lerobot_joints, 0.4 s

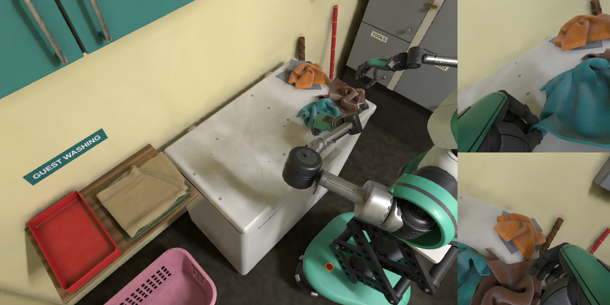R joints 72 94 -67 125 65 -52 59, 477 -334 1000, 13 21 -97, 97 -23 8, 45, tips 15 17 124, 21 77 125, 4 77 125, -12 78 121, -27 80 109. L joints 100 24 -106 116 43 -73 109, 457 -51 922, 8 -17 -98, -100 -1 -7, 0, tips 18 -49 121, 21 -59 126, 4 -49 123, -12 -48 122, -28 -50 109. Torso joints 259. Base. Camera 118 733 1906, 44 -35 -83, -67 -74 -4
{"right_j1.pos": 72.1, "right_j2.pos": 93.5, "right_j3.pos": -66.8, "right_j4.pos": 125.3, "right_j5.pos": 64.9, "right_j6.pos": -51.9, "right_j7.pos": 58.7, "right_grip.pos": 47, "right_thumb_x.pos": 15.1, "right_thumb_y.pos": 17.1, "right_thumb_z.pos": 124.2, "right_index_x.pos": 21.1, "right_index_y.pos": 76.6, "right_index_z.pos": 125.3, "right_middle_x.pos": 3.8, "right_middle_y.pos": 77.0, "right_middle_z.pos": 124.9, "right_ring_x.pos": -12.3, "right_ring_y.pos": 77.5, "right_ring_z.pos": 121.4, "right_little_x.pos": -27.4, "right_little_y.pos": 79.6, "right_little_z.pos": 109.3, "left_j1.pos": 100.2, "left_j2.pos": 23.9, "left_j3.pos": -106.4, "left_j4.pos": 115.9, "left_j5.pos": 42.8, "left_j6.pos": -72.9, "left_j7.pos": 108.5, "left_grip.pos": 0, "left_thumb_x.pos": 18.0, "left_thumb_y.pos": -48.5, "left_thumb_z.pos": 121.1, "left_index_x.pos": 21.1, "left_index_y.pos": -58.9, "left_index_z.pos": 126.3, "left_middle_x.pos": 3.8, "left_middle_y.pos": -48.8, "left_middle_z.pos": 122.8, "left_ring_x.pos": -12.3, "left_ring_y.pos": -48.1, "left_ring_z.pos": 121.9, "left_little_x.pos": -28.0, "left_little_y.pos": -50.1, "left_little_z.pos": 109.2, "t1.pos": 259.2, "forward.pos": 0.0, "left.pos": 0.0, "turn_left.pos": 0.0}

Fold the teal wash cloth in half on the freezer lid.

{"right_j1.pos": 72.1, "right_j2.pos": 93.5, "right_j3.pos": -66.8, "right_j4.pos": 125.3, "right_j5.pos": 64.9, "right_j6.pos": -51.9, "right_j7.pos": 58.6, "right_grip.pos": 46, "right_thumb_x.pos": 15.1, "right_thumb_y.pos": 17.2, "right_thumb_z.pos": 124.0, "right_index_x.pos": 21.1, "right_index_y.pos": 77.4, "right_index_z.pos": 125.3, "right_middle_x.pos": 3.8, "right_middle_y.pos": 77.7, "right_middle_z.pos": 124.9, "right_ring_x.pos": -12.3, "right_ring_y.pos": 77.3, "right_ring_z.pos": 121.4, "right_little_x.pos": -27.4, "right_little_y.pos": 80.0, "right_little_z.pos": 109.3, "left_j1.pos": 99.4, "left_j2.pos": 18.5, "left_j3.pos": -105.3, "left_j4.pos": 109.8, "left_j5.pos": 43.9, "left_j6.pos": -72.6, "left_j7.pos": 107.7, "left_grip.pos": 0, "left_thumb_x.pos": 20.6, "left_thumb_y.pos": -79.0, "left_thumb_z.pos": 101.6, "left_index_x.pos": 19.4, "left_index_y.pos": -31.4, "left_index_z.pos": 113.2, "left_middle_x.pos": 4.7, "left_middle_y.pos": -42.0, "left_middle_z.pos": 118.7, "left_ring_x.pos": -12.3, "left_ring_y.pos": -48.1, "left_ring_z.pos": 121.9, "left_little_x.pos": -28.0, "left_little_y.pos": -50.1, "left_little_z.pos": 109.2, "t1.pos": 259.4, "forward.pos": -11.1, "left.pos": 26.1, "turn_left.pos": 0.0}
